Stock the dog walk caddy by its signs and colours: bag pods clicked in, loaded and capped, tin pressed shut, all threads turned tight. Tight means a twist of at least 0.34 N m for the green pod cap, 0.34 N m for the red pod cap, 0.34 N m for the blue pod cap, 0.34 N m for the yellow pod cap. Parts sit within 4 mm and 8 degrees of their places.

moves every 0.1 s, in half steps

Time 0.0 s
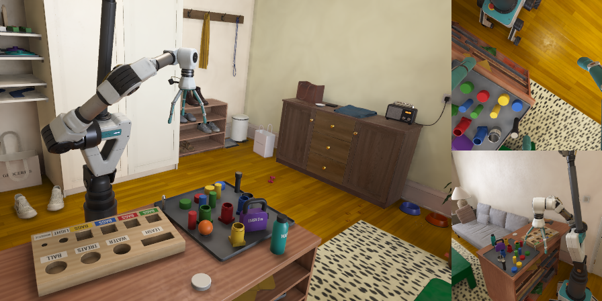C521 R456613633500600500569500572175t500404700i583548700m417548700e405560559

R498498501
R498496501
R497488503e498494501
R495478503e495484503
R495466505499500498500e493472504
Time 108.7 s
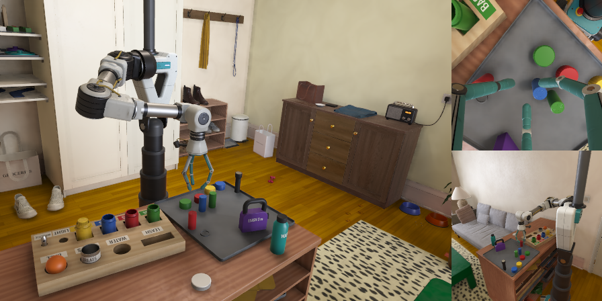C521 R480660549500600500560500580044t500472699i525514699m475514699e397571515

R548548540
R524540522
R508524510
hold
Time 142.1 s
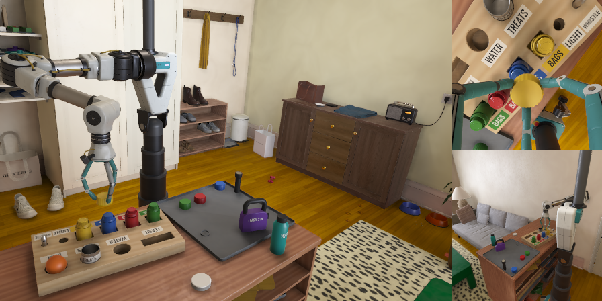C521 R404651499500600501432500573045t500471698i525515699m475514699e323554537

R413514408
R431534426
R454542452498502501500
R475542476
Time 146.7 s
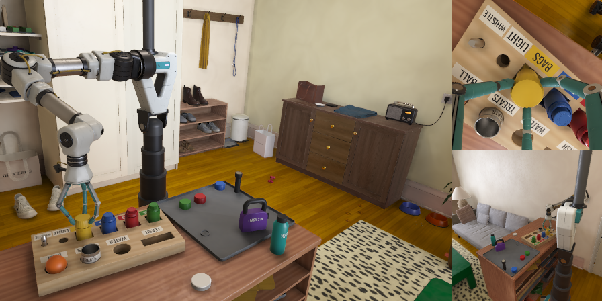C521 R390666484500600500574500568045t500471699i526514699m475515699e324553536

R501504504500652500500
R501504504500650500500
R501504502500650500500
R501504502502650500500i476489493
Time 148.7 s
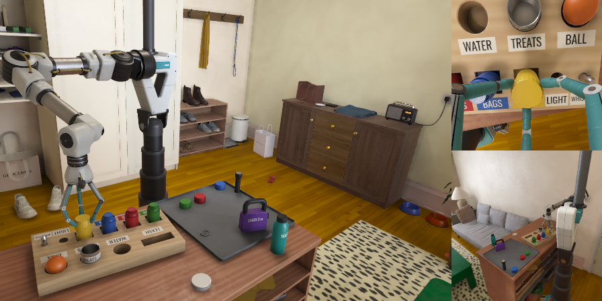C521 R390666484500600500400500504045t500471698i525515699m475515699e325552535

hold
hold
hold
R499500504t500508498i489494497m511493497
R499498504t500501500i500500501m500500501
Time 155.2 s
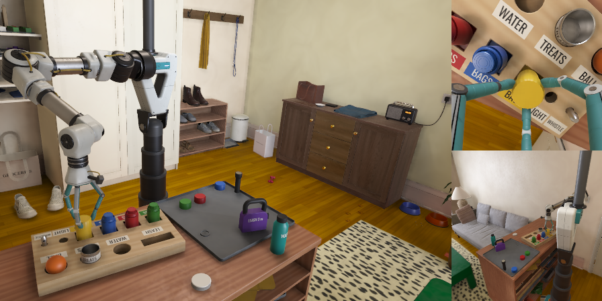C521 R390667485500600501416501445045t500473699i526516699m474515699e326551535

R500502500500638500500
R500502500500616500500
R500502500500576500500
R500502502500542500500
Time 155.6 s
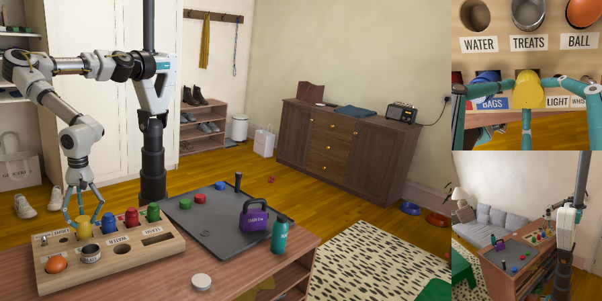C521 R390667485500600500400500499045t500473699i526516699m474515699e326551534

hold
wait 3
R500500502t500508498i488495497m512494497
R500496502t500500499i500500501m500500501
Rt500499500i501500500m499500500
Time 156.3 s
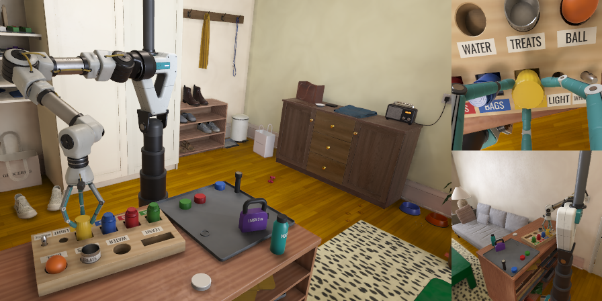C521 R390667484500600500400500506048t500472698i528517700m473515700e326551534

R500494502500496500500t500499500i501501500m499501500
R499492504500472500500t500498500i501501499m499501499
R499490504500440500500t500498500i502501500m498501500
R501488504500402500500t500497500i502501500m498502500
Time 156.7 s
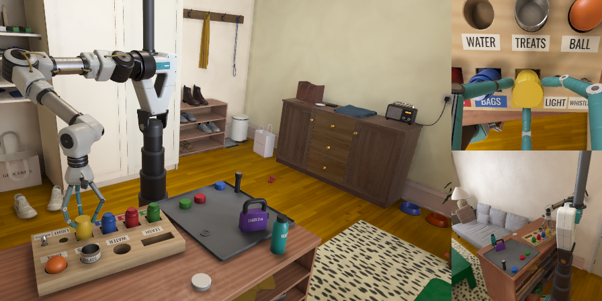C521 R390666484500600501401500487053t500469699i529518699m471517699e326550535

R501490504498372500500t500496500m499501500
R501492506498356500500
R499494506500348500500t500498500
R497496503500344500500t500499501m499500500
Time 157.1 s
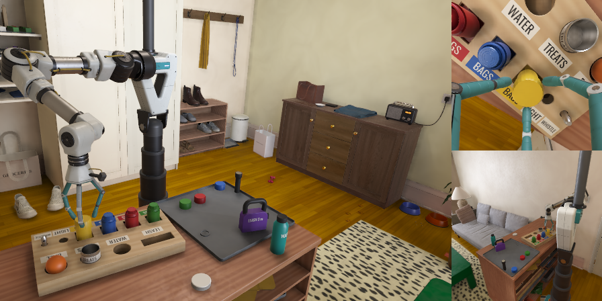C521 R390665485500600500439500421056t500466699i530518699m470517699e325550535

R497496503500344500500t500499501
R497498503500344498500i501500500
R499496504500344498500
R497498503500344500500e498508500
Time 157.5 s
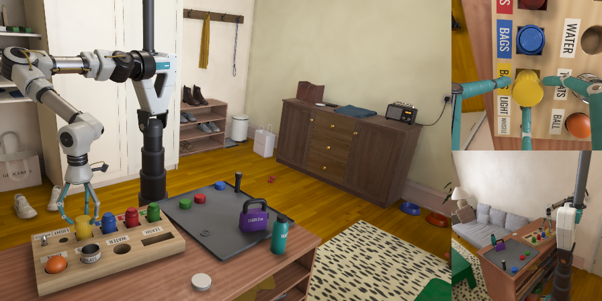C521 R390665485500600501522501402058t500465699i531518699m469517699e325549535

R500498502498342500500
R500498502498342500500
R500496502500342500500
R498496501500344500500
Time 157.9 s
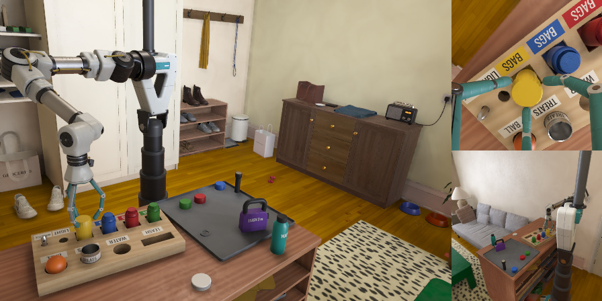C521 R390666485500600500583500445058t500465699i531518699m469517699e325550535

R500496500500344500500
R500498502500344500500
R500498502500344500500
R500498502500344500500
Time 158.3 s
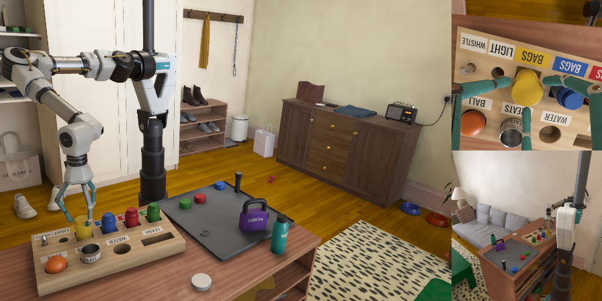C521 R390665484500600501592500538058t500465699i531518699m469517699e325549535

R501496502499344498500
R501496502499342498500
R501496502498342500500
R501498502498342500500
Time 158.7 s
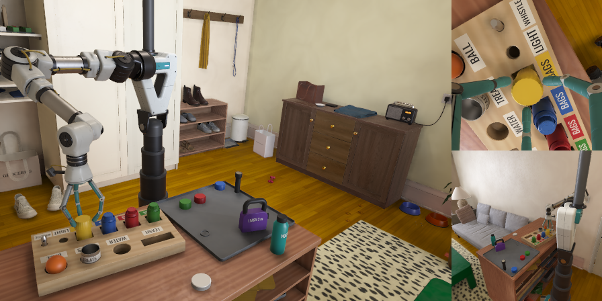C521 R390665484500600500530500596058t500465699i531518699m469517699e325549535

R501498502500344500500e500508498
R501500502500344500500
R503502503500348500500t500503500i498499500m502499500
R501504504498362500500t500505500i496498500m504498500
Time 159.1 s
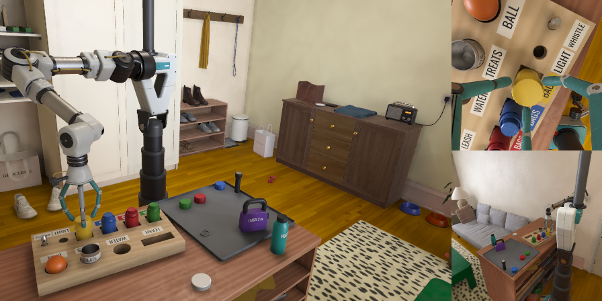C521 R390666484500600501447499585055t500467699i530518699m470517699e326550535

R501504504498386500500t500505500
R501502504500424500500t500505500i497497500m504498500
Rt500505500i501500500m500501500
Rt500504499i496497499m504498499
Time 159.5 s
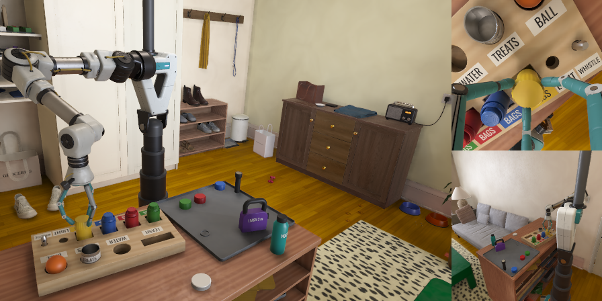C521 R390667484500600500418500557049t500471700i528517699m473515699e326550534

R500500502500500500500t500512496i483490495m517491495
R499502504500526500500t500520493i471483490m529484490
R499504504500554500500t500523493i468481489m532482489
R500504502500590500500i468483489
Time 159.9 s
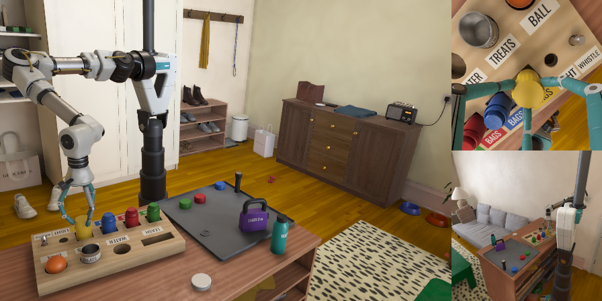C521 R390667484500600501427500569045t500474698i527515699m475515698e326550534

R498504501500616500500m530482489
R497504503500634500500
R497504503500642500500i467484489
R497504503500644500500
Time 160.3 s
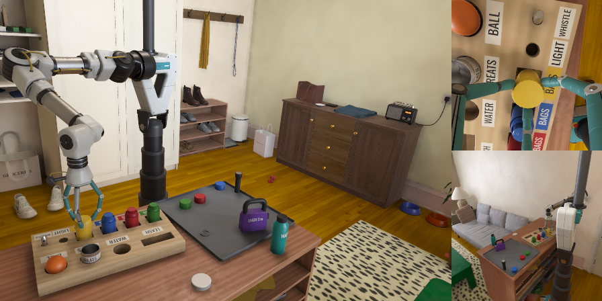C521 R390667484500600500491500600045t500474698i527515698m475515698e326550534

R499504504500642500500
R499504506500626500500
R499502506500604500500e498508500
R499502506502570500500i466487489m528481489
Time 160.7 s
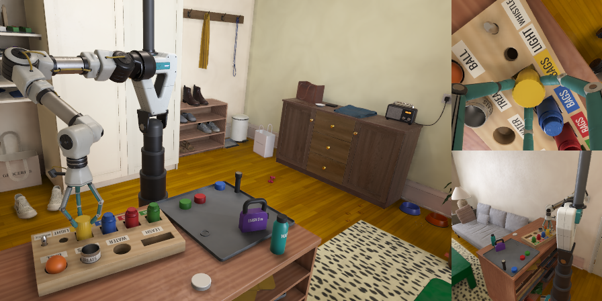C521 R390667484501600500549500587045t500473698i529513698m477517698e326549534

Ri464490489m526479490
Ri463492489m523477490
R498502508500508500500i462493489m522476490
hold
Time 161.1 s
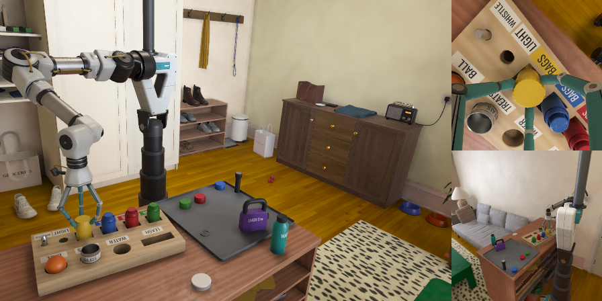C521 R390667484500600500562499579045t500473698i530512699m478518698e326550534

Ri461495489m522474490
hold
R499502506500502500500t500512497i481495496m512487496
R499500506500498500500t500501500i500499500m501500500
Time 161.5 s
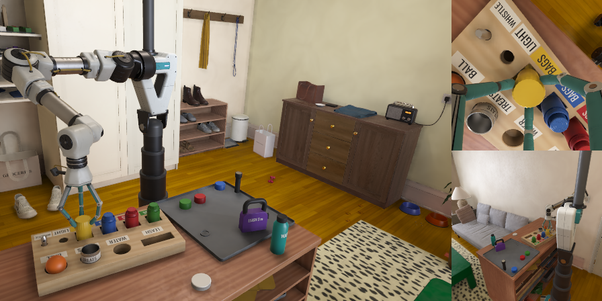C521 R390667484501600500562500579046t500473698i530512699m477517698e326550534

R499500506500496500500t500499500i501500500m500501500
R499498506500494500500t500499500i501501500m499501500
R499496506500494500500t500499500i501501500m499501500
Rt500498500i502502500m499501500
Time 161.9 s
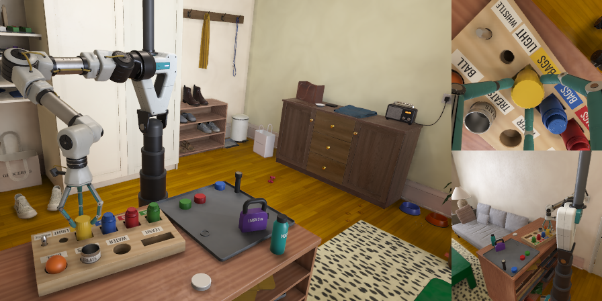C521 R390667484501600500559499581051t500470699i531513699m475519698e326550535

R501488504t500497500m498502500
R501478502i501500500
R503460505t500497500i500501500m498500500
R506440510500498500500i499502500m497499500
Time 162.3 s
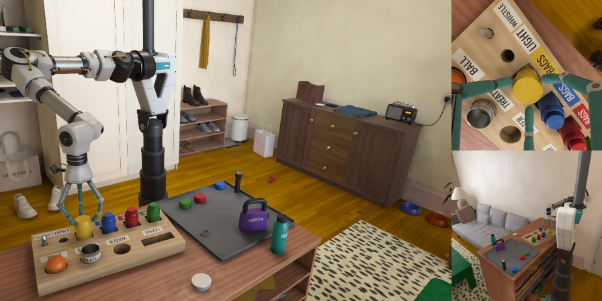C521 R390664484501600500559499581056t500466699i532514699m473520698e325549535

R520432527500492500500t500495501i501505501m494500501
R542432549500484500500m494500501
R565446575500478500500t500497500
R583462593500472500500
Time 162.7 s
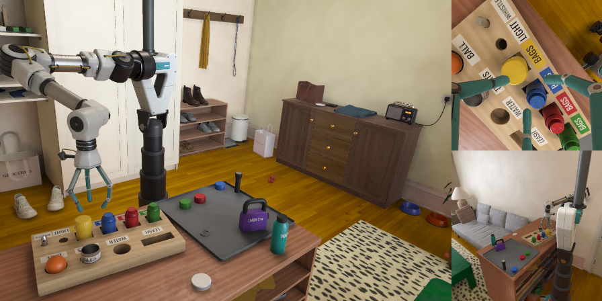C521 R397654492501600500551500586064t500462699i533519700m467520699e323547537

R593480604500468500500t500499500
R597494611500466500500
R597504611500466500500
R597508611500466500500
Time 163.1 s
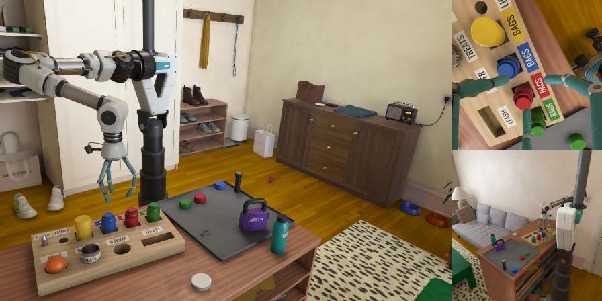C521 R411653507500600500537500593065t500461699i533519700m467520699e328551533

R597508611502466500500i500501500
R599508614502466500500
R599510614500466500500
R599510612500466498500e581566461
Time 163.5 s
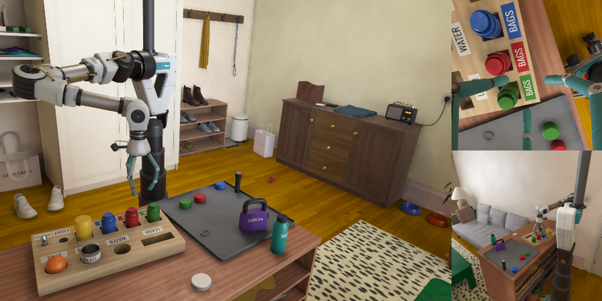C521 R429655527500600500516500599065t500461699i533519700m467520699e338561526

R597510611500466498500e593568464
R599508612500466498500e602568467
R599510614500466500500
R599510612500466500500
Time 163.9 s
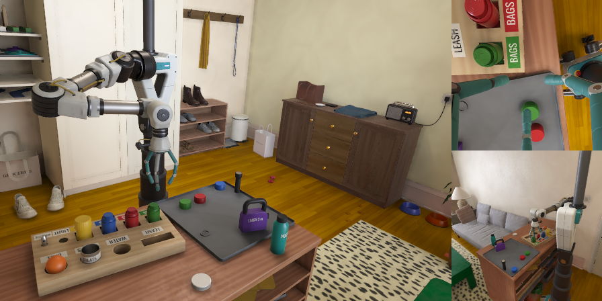C521 R445657544500600500497500600065t500461699i533519700m467520699e355573520

R597510611500466500500
R597510611500466500500
R597510613500466498500
R599508612500466498500
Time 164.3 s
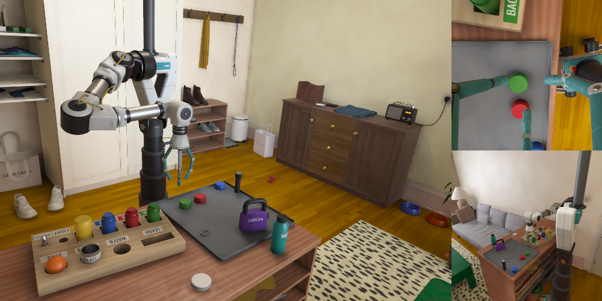C521 R461659562500600501478499598065t500461699i533520700m467520699e378586519

R597510613500466498500
R599508612500466500500
R597510613500466500500e641536537
R597510611500466500500
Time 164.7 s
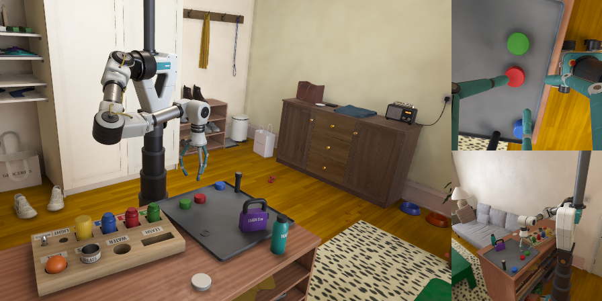C521 R477661579500600501460499592065t500461699i533520700m467520699e402595523

R597512611499466498500
R597516611499466498500
R595524611500468498500
R592536608500468498500
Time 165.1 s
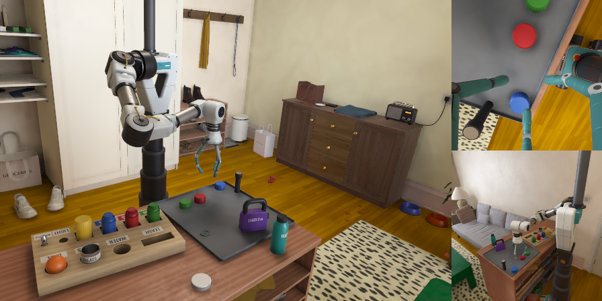C521 R493664597500600500443500582065t500461699i533520700m467520699e425599533

R580550595500472498500
R564562577500478498500
R543562551500484498500
R522554528
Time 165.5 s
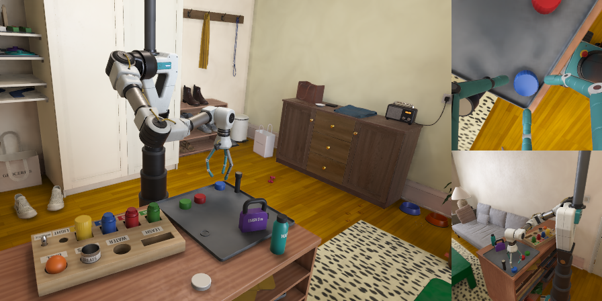C521 R503674608500600500434499575065t500461699i533520700m467520699e438603544

R509536512
hold
hold
hold
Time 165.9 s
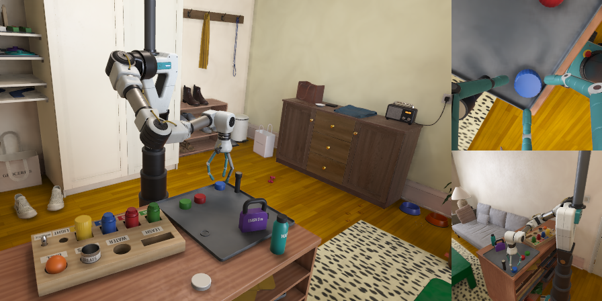C521 R504678609500600501433500574065t500461699i533520700m467520699e438605545

hold
hold
hold
R500500502
R498500501
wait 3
R500506502
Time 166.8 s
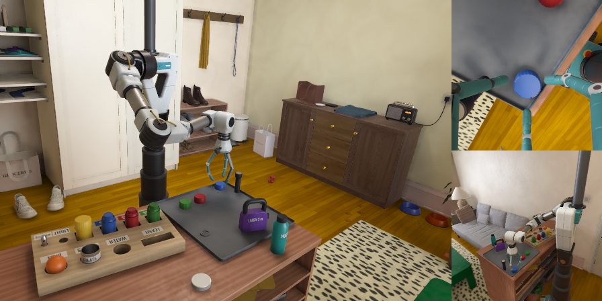C521 R504678609501600501433500574065t500461699i533520700m467520699e438605545

R500514502
R499528504
R499536504
R499536504
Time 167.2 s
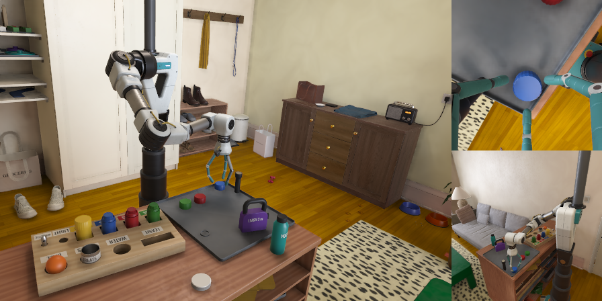C521 R504681609501600501433500574065t500461699i533520700m467520699e437606546

R500528502t500503500i497498500m502498500
R501518502t500505500i496497500m504497500
Rt500505500i496497500
Rt500505500i495497500m504498500
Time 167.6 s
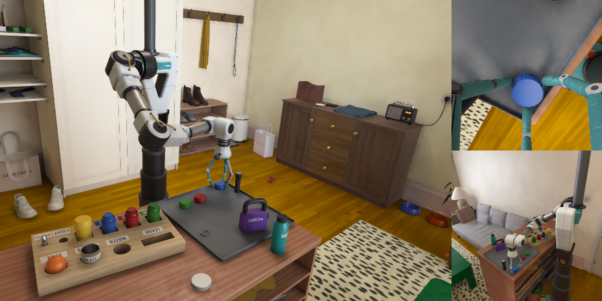C521 R504685609501600501433500574056t500465700i530517700m470517699e437608547

Rt500505500i495497500m504498500
Rt500505500i495497500m504498500
Rt500501500i499500500m501500500
Rt500506499i492495498m508495498
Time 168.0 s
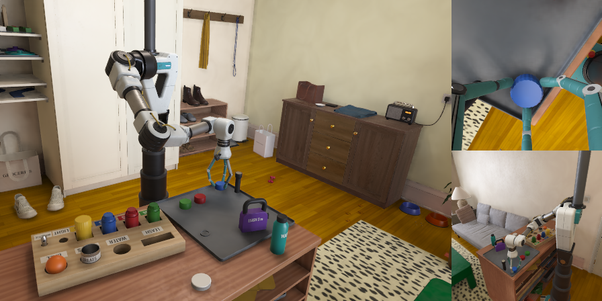C521 R504686609501600501433500574049t500469700i526515700m472516700e437608547

Rt500512497i484490495m516490496
R500494502t500517495i478487492m522487493
R500484502
R493464494i479488493
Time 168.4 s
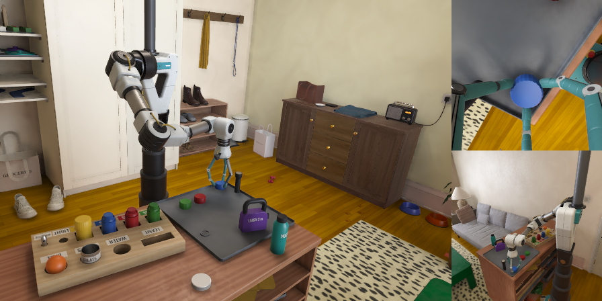C521 R504684609501600501433500574046t500471699i525515699m473515699e437608546

R482444481
R464432461498498501500i480487493m522488493
R442430433498496501500
R426438415500494502500
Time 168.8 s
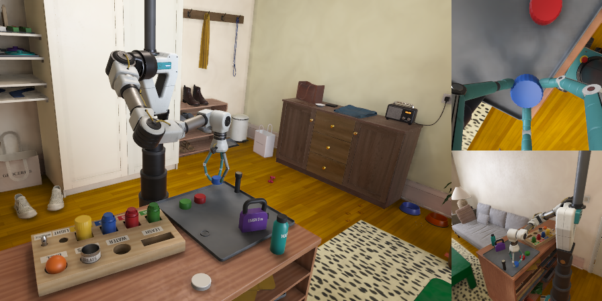C521 R498674602500600500432500573046t500471699i525515699m473515699e433603540

R414446402
R409456397500494500500
R406464394500494502500
R406470392500494502500
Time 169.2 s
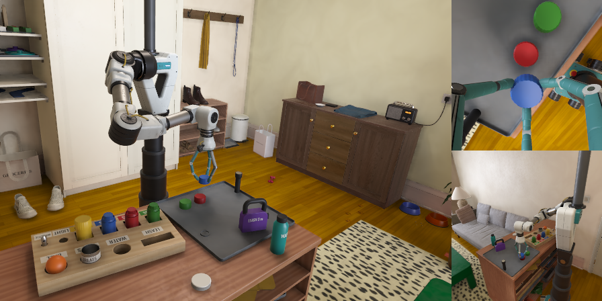C521 R483668585501600500430500571046t500471699i525515699m473515699e415596527

R406472392500494502500
R406472392500494502500
R406472394500494500500
R406472392498494500500
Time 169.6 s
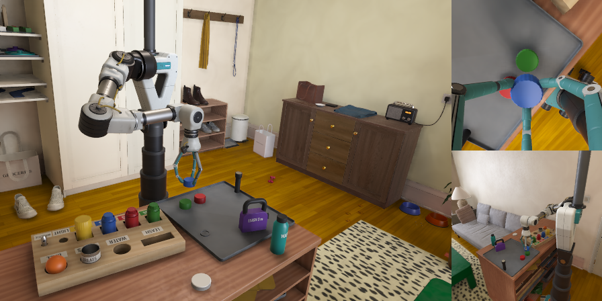C521 R470664569500600501428500569046t500471699i525515699m473515699e393588519

R406472394498494501500
R406472392500494502500
R406472392500494502500
R406472392500494502500
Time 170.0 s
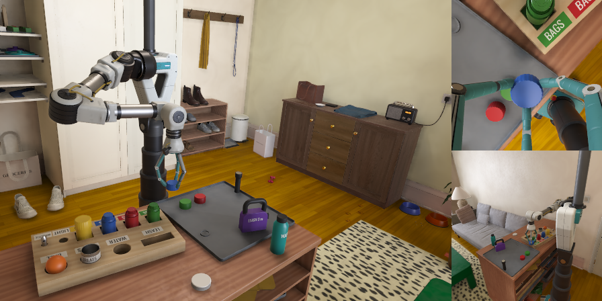C521 R452660549500600501425500566046t500471699i525515699m473515699e370577517

R406472394498494501500
R406472394498494500500
R406472392500494500500
R406472392500494500500
